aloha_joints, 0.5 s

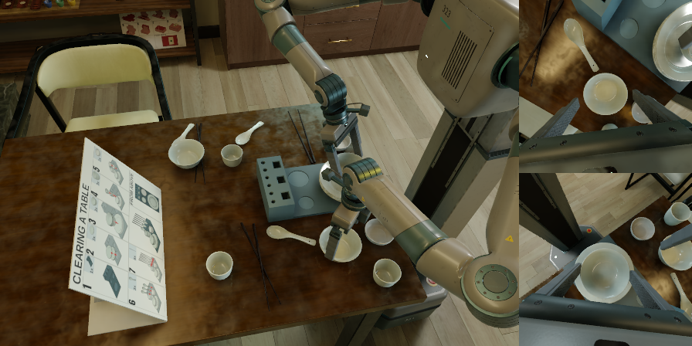R joints 75 26 -110 127 -106 57 -27, 322 5 98, -26 31 -91, 77 64 0, 115. L joints 64 49 -93 128 63 -82 30, 429 222 80, -1 0 -100, -77 -64 1, 128. Torso joints 797. Base. Camera 809 712 1039, -18 -61 -77, -97 26 2
[1.125, 0.864, -1.631, 2.226, 1.097, -1.437, 0.527, 1.00, 1.306, 0.449, -1.912, 2.224, -1.858, 0.991, -0.473, 0.90, 0.797, 0.000, 0.000, 0.000]

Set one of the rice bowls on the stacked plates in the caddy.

[1.081, 0.851, -1.649, 2.188, 1.037, -1.404, 0.520, 1.00, 1.275, 0.449, -1.926, 2.197, -1.886, 0.979, -0.491, 0.80, 0.797, 0.000, 0.000, 0.000]
